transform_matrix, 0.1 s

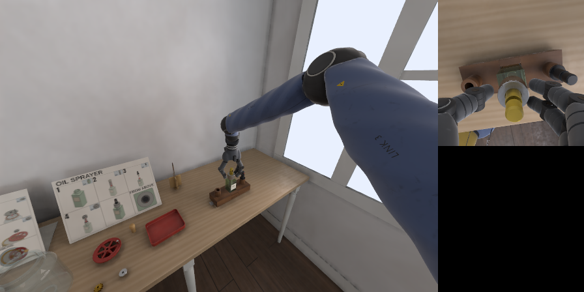R 862 188 162, 0 0 -100, 62 -78 0, 53, tips 0 -38 177, 15 37 178, -15 37 178. Base. Camera 144 29 715, 85 28 -44, 31 -95 0
matrix: 0.782 0.623 0.004 0.862 0.623 -0.782 -0.001 0.188 0.002 0.003 -1.000 0.162; gripper: 0.053; thumb: 0.000 -0.038 0.177; index: 0.015 0.037 0.178; middle: -0.015 0.037 0.178
base: 0.000 0.000 0.000

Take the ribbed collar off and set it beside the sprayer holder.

matrix: 0.982 0.191 0.001 0.864 0.191 -0.982 -0.002 0.187 0.001 0.002 -1.000 0.160; middle: -0.015 0.036 0.178
